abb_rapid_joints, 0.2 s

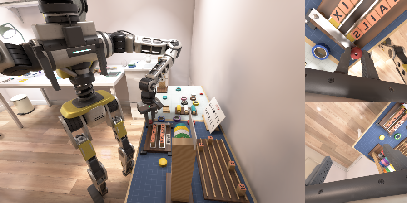R joints 123 34 -95 102 -60 98 -112, 387 -115 410, 0 0 -100, 0 100 0, 110. L joints 78 48 -113 124 65 -69 -118, 311 170 59, 0 0 -100, -34 -94 0, 23. Torso joints 476. Base. Camera 755 -224 526, -63 59 -51, 71 70 -5
T_ROB_R: MoveAbsJ [123.2,34.2,-94.9,101.6,-60.2,98.0,-111.6], vmax, fine, tool0;
T_ROB_R: g_MoveTo 110.0;
T_ROB_L: MoveAbsJ [78.2,47.9,-112.9,123.6,64.6,-69.1,-117.9], vmax, fine, tool0;
T_ROB_L: g_MoveTo 23.3;
Set_torso [475.8];
Set_base [0.0,0.0,0.0];

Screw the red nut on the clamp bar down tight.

T_ROB_L: MoveAbsJ [80.9,47.1,-116.0,123.6,65.3,-67.3,-141.9], vmax, fine, tool0;
T_ROB_L: g_MoveTo 0.4;
Set_base [0.1,-0.1,0.0];
